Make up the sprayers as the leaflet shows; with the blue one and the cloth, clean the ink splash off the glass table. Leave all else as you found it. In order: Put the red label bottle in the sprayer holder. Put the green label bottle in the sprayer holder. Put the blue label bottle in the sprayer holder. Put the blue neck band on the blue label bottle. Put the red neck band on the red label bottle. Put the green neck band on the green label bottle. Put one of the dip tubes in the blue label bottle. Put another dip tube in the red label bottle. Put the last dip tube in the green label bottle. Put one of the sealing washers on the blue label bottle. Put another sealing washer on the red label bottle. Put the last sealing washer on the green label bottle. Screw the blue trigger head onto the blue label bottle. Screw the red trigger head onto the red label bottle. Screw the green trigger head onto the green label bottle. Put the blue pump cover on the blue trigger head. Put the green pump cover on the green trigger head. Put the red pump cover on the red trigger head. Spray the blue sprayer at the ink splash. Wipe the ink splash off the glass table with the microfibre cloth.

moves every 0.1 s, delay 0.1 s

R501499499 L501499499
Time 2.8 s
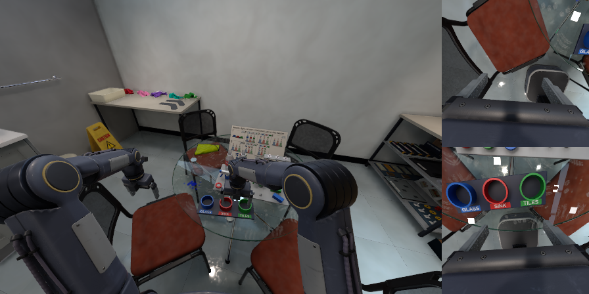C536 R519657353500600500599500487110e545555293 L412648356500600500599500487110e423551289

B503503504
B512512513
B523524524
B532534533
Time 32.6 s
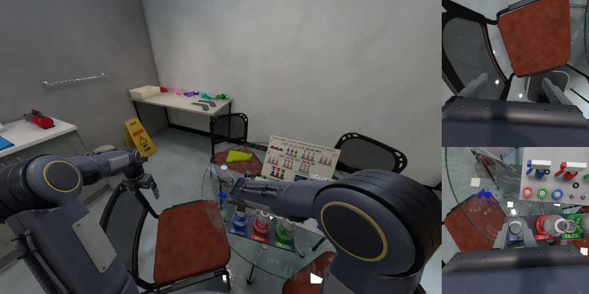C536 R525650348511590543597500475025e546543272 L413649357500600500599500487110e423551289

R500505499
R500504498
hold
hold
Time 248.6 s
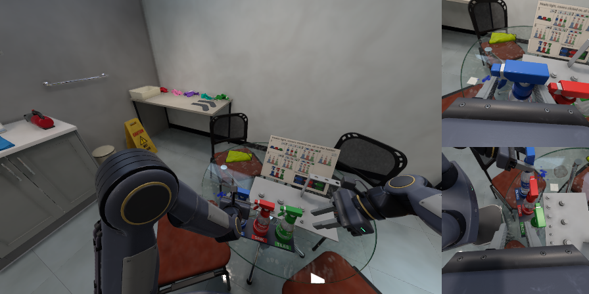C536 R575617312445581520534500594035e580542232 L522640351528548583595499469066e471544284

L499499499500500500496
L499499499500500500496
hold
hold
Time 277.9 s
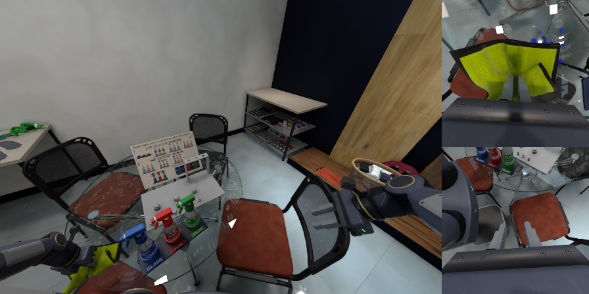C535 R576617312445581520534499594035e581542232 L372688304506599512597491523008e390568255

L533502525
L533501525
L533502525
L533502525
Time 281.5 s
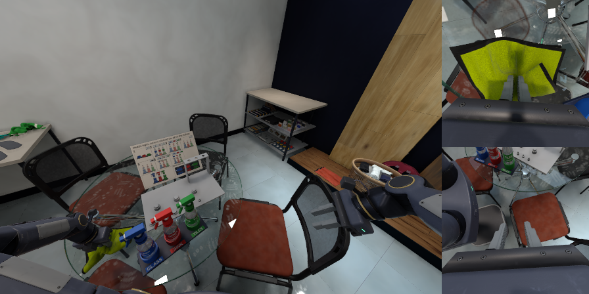C535 R576617312445581520534499594035e580542232 L376688322506599512597491523008e389570267

L531503529
L521503521
L497503501
L476503484
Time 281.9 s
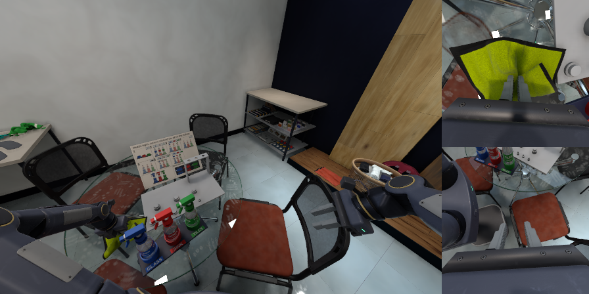C536 R576617312445581520534499594035e580542232 L387688333506599512597492523008e391570276

L466503477
L464503475
L465503475
L464503475
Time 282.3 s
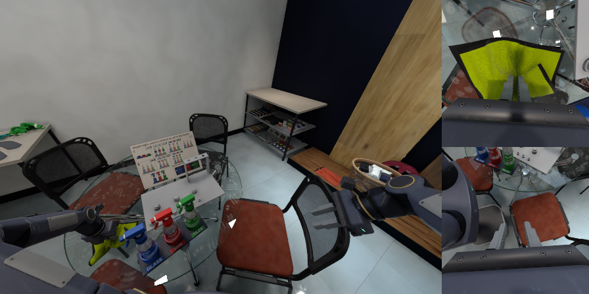C535 R576617312445581520534500594035e580542232 L373688324506599513597491523008e387572268

L465503476
L475504483
L500504501
L522503516
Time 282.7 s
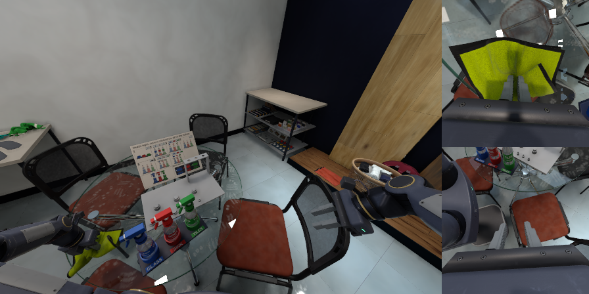C535 R576617312445581520534499594035e581542232 L362689317506599513597491523008e386573264

L533503525
L534503526
L533503525
L534503524
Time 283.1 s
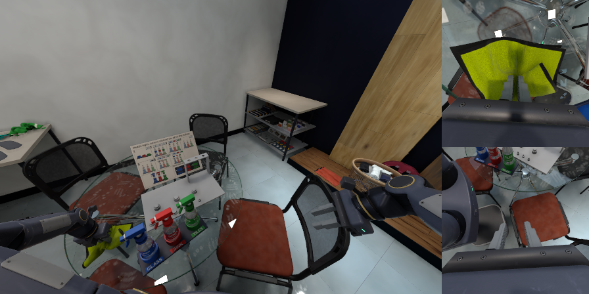C535 R576617312445581520534499594035e580542232 L374688327506599512597492523008e389571273

L534503525
L529503521
L517503511
L506503503
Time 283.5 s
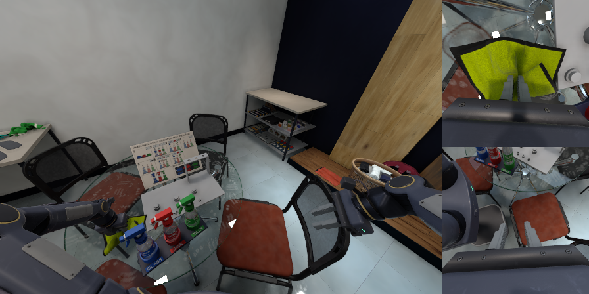C535 R576617312445581520534499594035e580542232 L386688336506599512597492523008e392571279

hold
hold
L499490501501499500500
L497478503503497501500
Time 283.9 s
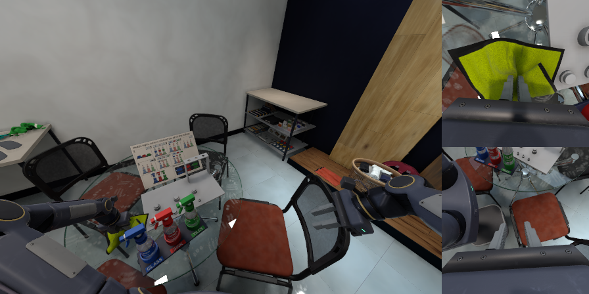C535 R576617312445581520534499594035e581542232 L387688337506599513597491523008e392571280

L490468510505495502500
L483462517507493503500
L475464523508492504500
L469468527509491504500
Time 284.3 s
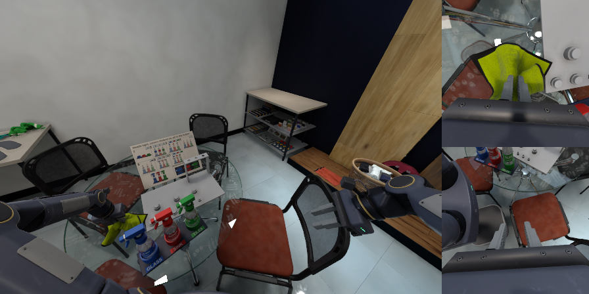C536 R576617312445581520534500594035e581542232 L380673344500598522595493532008e397563275

L466475531509491504500
L465481532508491505500
L464485532508491505500
L465488532507492505500
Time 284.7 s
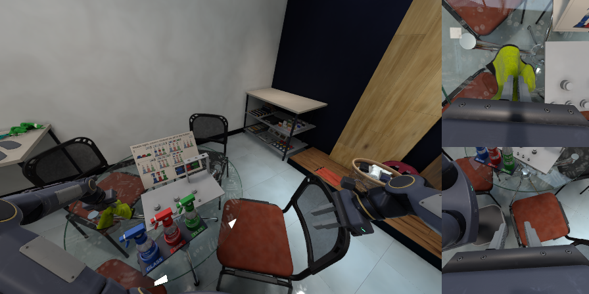C536 R576617312445581520534500594035e581542232 L365664357490594533590494543008e396566278

L470491525505494504500e492514511
L480494518
L489497508
hold
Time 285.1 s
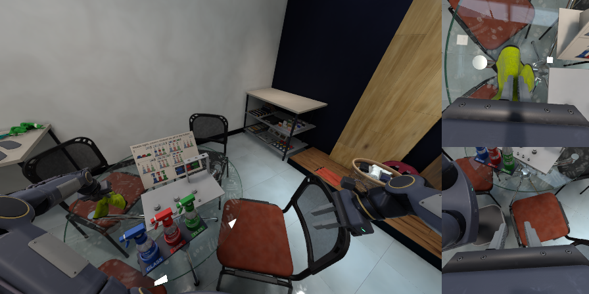C536 R576617312445581520534500594035e581542232 L356662366486592536588495547008e393571282

L500498499
hold
hold
L501499499500499500500
hold
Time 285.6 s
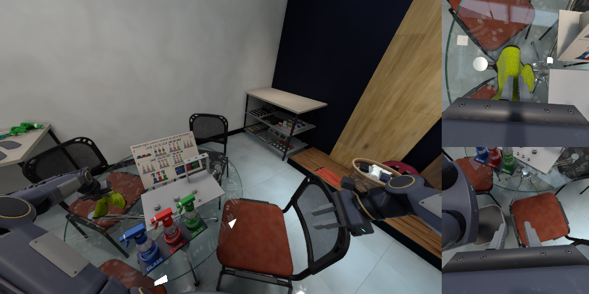C536 R576617312445581520534500594035e581542232 L355662366486592536588495547008e393571282

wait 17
L500499499
hold
hold
hold
hold
hold
hold
hold
hold
hold
hold
L499499500501499501500
L491499508502498501500
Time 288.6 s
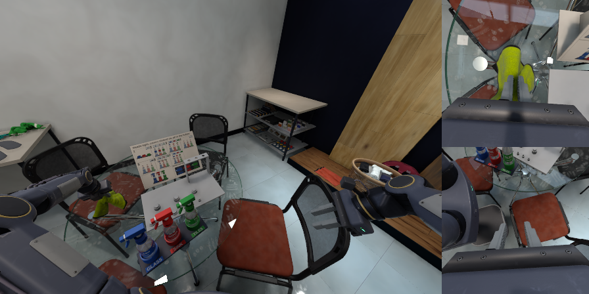C536 R576617312445581520534500594035e581542232 L355662366485592537588495547008e393571282

L481499517503497502500
L470501527505494504500
L463502533507492506500
L460505535508491507500
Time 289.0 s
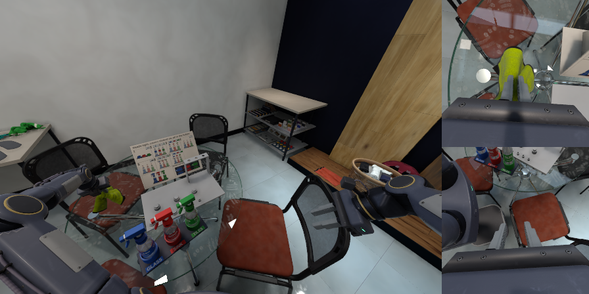C536 R576617312445581520534500594035e581542232 L344663377478589541585496553008e390579289

L459508536508490508500
L461514534508490509500
L464519531508491509500
L470527525507492508500
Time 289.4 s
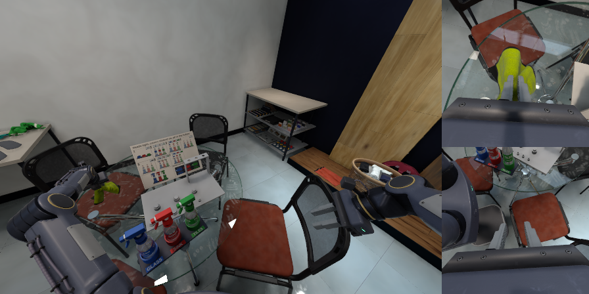C536 R576617311445581520534499594035e581542232 L327669391463580546577499564008e390596302

L478532519506493507500
L487530510504495505500
L495522504502498503540
L498511500501499501540
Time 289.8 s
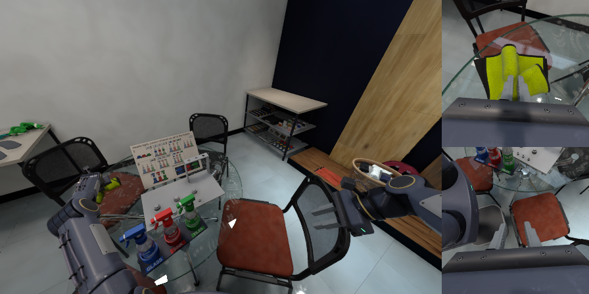C536 R576617311445581520534500594035e581542232 L321680397455575548573500569008e391610308

L500504499500499500540
L500499499500499500540
L501499499500500500537
hold
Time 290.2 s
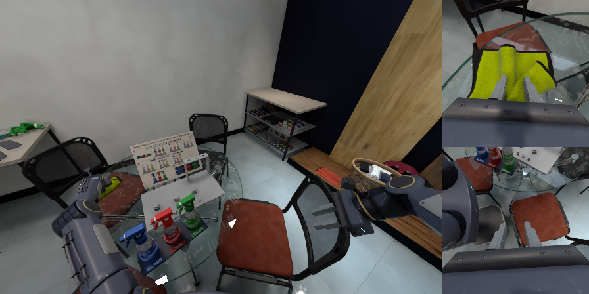C536 R576617311445581520534500594035e581542232 L320682397454575548572500569047e391613309

hold
hold
hold
hold
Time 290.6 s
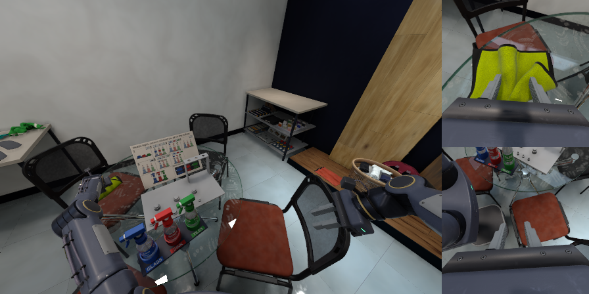C536 R576617311445581520534500594035e581542232 L320682397454575548572500569055e391613309

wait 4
L501498498
hold
L501498499
hold
hold
hold
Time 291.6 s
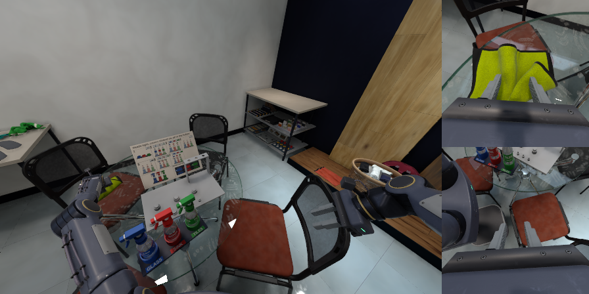C536 R576617311445581520534500594035e581542232 L320682397454575548572500569055e391612309

L505486494
L509472488
L513459480
L518457473e504441476
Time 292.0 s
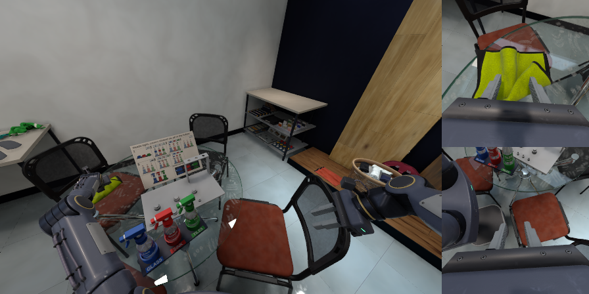C536 R576617311445581520534500594035e581542232 L324673392454575548572500569055e391598305

L520456466498499498500e506442471
L521462462496499496500
L522465458494499494500
L522471454493498493500
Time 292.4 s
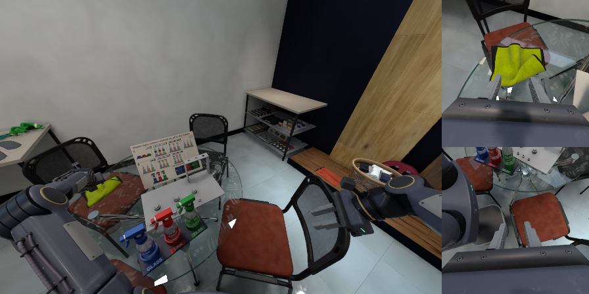C536 R576618311445581520534500594035e581542232 L332656377457579544571500570055e395575292

L522476452493498493500
L522479450493499493500
L522482448493499492500
L522485446493498492500
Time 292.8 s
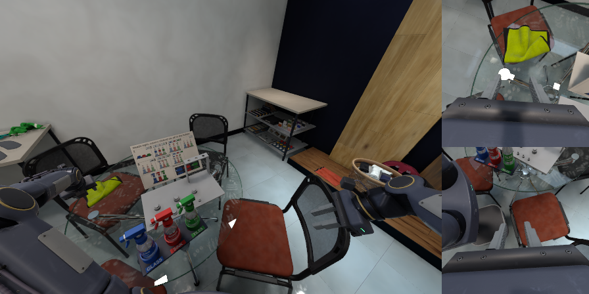C536 R576618312445581520534500594035e581542232 L341647356464587535570500572055e401560278

L521488445493498492500
L521491445493499493500
L521493444493499493500
L521495445493498492500
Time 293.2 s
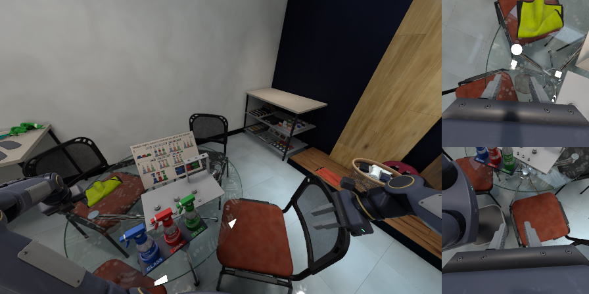C536 R576618312445581520534500594035e581542232 L350644333472593525568500573055e410550266

L520497444493498492500
L519498446494499493500
L516499454496499495500
L511499467
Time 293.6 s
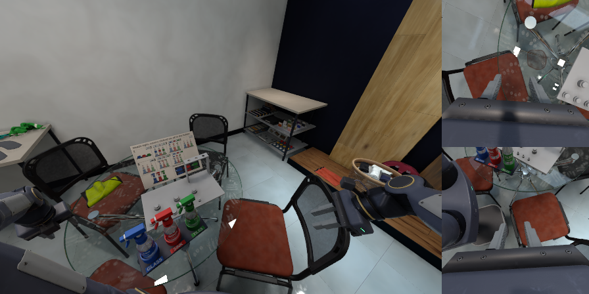C535 R576618312445581520534500594035e581542232 L358643311480597517566500575055e421544260

L505500482499500499500
hold
L500500499
hold
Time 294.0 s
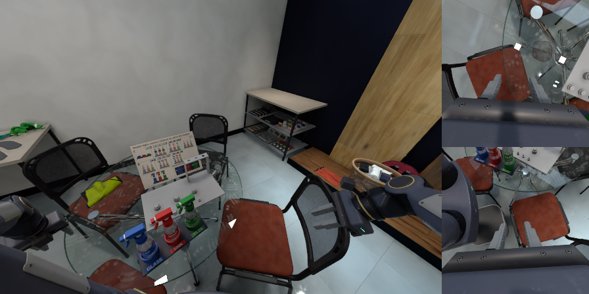C535 R576618312445581520534500594035e581542232 L359643307481597516566500575055e423543259

hold
hold
hold
L500500500
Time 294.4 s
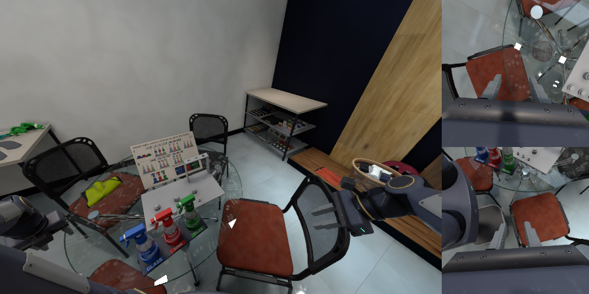C535 R576618312445581520534499594035e581542232 L359643307481597516566500575055e423543259

hold
hold
hold
hold
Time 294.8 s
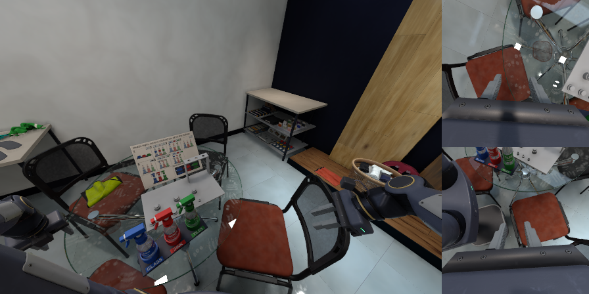C535 R576618312445581520534499594035e581542232 L359643307481597516566500575055e423543259

done
